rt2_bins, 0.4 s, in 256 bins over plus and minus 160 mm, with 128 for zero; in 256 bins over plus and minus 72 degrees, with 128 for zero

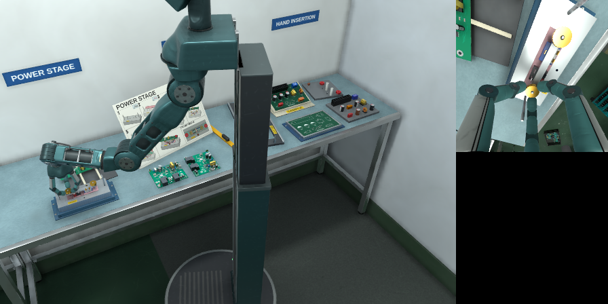R 578 -108 84, 0 -1 -100, -29 96 -1, 24, tips 0 -20 151, 17 10 151, -19 11 152. Base. Camera 27 1038 1145, -5 -78 -62, -100 7 -1

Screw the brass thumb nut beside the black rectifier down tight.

0 128 129 129 129 128 173 213 128 128 128 128 128 128 128 128 128 128 128 128
